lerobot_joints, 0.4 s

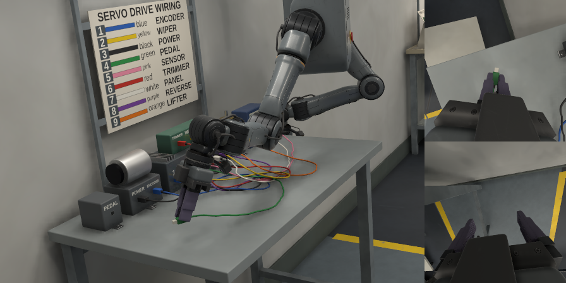R joints -39 4 -6 121 12 -76 13, 221 -238 667, 9 -2 -100, -29 -96 -1, 94. L joints 21 30 81 77 -33 -90 -9, 271 837 891, 31 30 -90, 68 -73 0, 13. Torso joints 398. Base. Camera -197 2014 1411, 29 -92 -27, -96 -27 -11
{"right_j1.pos": -38.9, "right_j2.pos": 3.9, "right_j3.pos": -6.5, "right_j4.pos": 120.8, "right_j5.pos": 11.9, "right_j6.pos": -76.3, "right_j7.pos": 12.8, "right_grip.pos": 100, "left_j1.pos": 21.2, "left_j2.pos": 30.0, "left_j3.pos": 81.3, "left_j4.pos": 77.2, "left_j5.pos": -33.1, "left_j6.pos": -90.2, "left_j7.pos": -9.0, "left_grip.pos": 14, "t1.pos": 397.8, "forward.pos": 0.0, "left.pos": 0.0, "turn_left.pos": 0.0}

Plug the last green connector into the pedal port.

{"right_j1.pos": -38.9, "right_j2.pos": 3.9, "right_j3.pos": -6.5, "right_j4.pos": 120.8, "right_j5.pos": 11.9, "right_j6.pos": -76.3, "right_j7.pos": 12.8, "right_grip.pos": 100, "left_j1.pos": 28.5, "left_j2.pos": 31.7, "left_j3.pos": 81.7, "left_j4.pos": 71.7, "left_j5.pos": -40.2, "left_j6.pos": -93.9, "left_j7.pos": -18.9, "left_grip.pos": 0, "t1.pos": 397.9, "forward.pos": 0.1, "left.pos": -0.1, "turn_left.pos": 0.0}
